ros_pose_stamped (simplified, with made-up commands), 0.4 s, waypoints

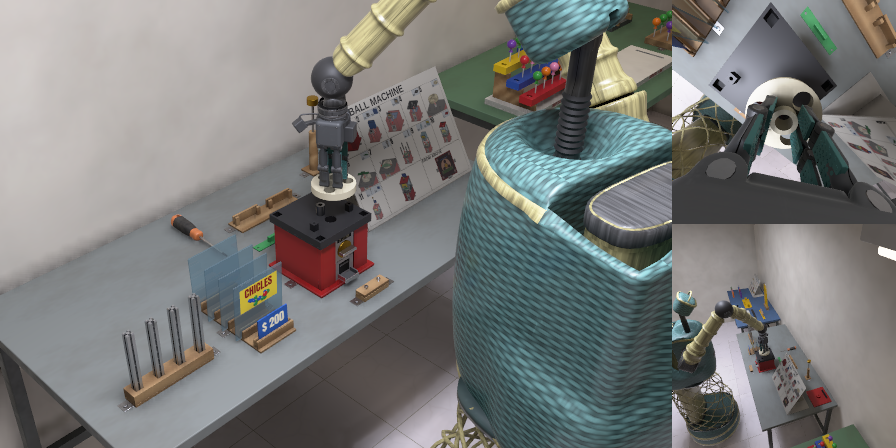R 634 41 234, 0 -1 -100, 63 -77 1, 30. Base. Camera -712 978 1191, 68 -48 -55, -58 -82 0
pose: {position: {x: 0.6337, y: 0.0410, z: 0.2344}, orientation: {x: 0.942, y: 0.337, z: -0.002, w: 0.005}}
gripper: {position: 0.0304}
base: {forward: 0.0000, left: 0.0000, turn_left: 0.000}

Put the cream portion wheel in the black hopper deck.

pose: {position: {x: 0.6355, y: 0.0726, z: 0.2146}, orientation: {x: 0.937, y: 0.349, z: -0.001, w: -0.001}}
gripper: {position: 0.0003}
